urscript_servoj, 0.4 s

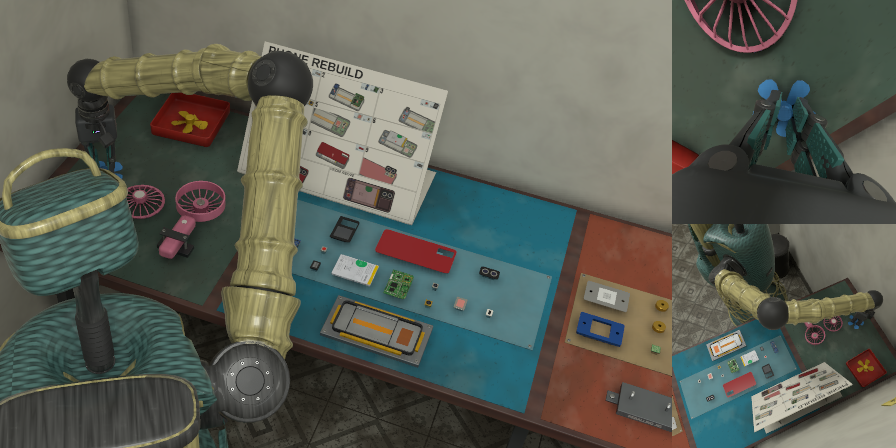R joints 126 16 50 91 -53 -67 54, 782 2 30, 0 -1 -100, 0 100 -1, 18. Torso joints 403. Base. Camera -806 -107 1388, 69 -19 -70, -21 -98 6
servoj([2.2056, 0.2867, 0.8773, 1.5854, -0.9208, -1.1726, 0.9425])
rq_move(214)
set_torso([0.403])
set_base([0.000, 0.000, 0.0000])

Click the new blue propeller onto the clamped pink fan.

servoj([2.2143, 0.2878, 0.8791, 1.5857, -0.9145, -1.1793, 0.9403])
rq_move(255)
set_base([0.000, 0.000, -0.0002])
